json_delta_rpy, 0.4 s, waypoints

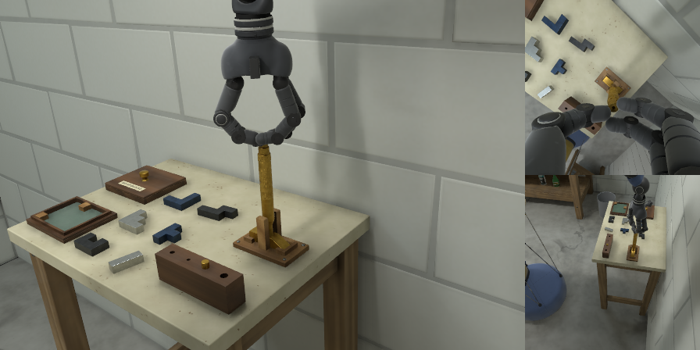R 855 -53 209, 1 1 -100, 52 -85 0, 0, tips 0 -14 159, 15 16 161, -15 1 155. Camera 188 -532 509, 74 54 -40, 56 -83 -7

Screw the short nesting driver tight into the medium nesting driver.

{"arm": {"position": {"x": -0.7, "y": 5.6, "z": -1.9}, "rotation": {"roll": 0.1, "pitch": 0.3, "yaw": -47.9}, "thumb": {"thumb_x": 0.0, "thumb_y": 13.5, "thumb_z": -8.5}, "index": {"index_x": 0.0, "index_y": -16.5, "index_z": -8.5}, "middle": {"middle_x": 0.0, "middle_y": -1.4, "middle_z": -0.6}}}
